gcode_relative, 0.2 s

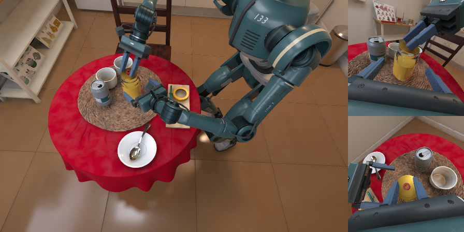R 593 -30 162, 51 38 -77, 59 -81 -1, 38. L 568 31 118, 32 -90 -28, -94 -34 0, 110. Base. Camera 637 530 706, -23 -48 -85, -94 35 5

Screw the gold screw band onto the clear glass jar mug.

T1 G91 G1 X0.0 Y0.0 Z0.0 A0.0 B0.0 C0.0 S37.8
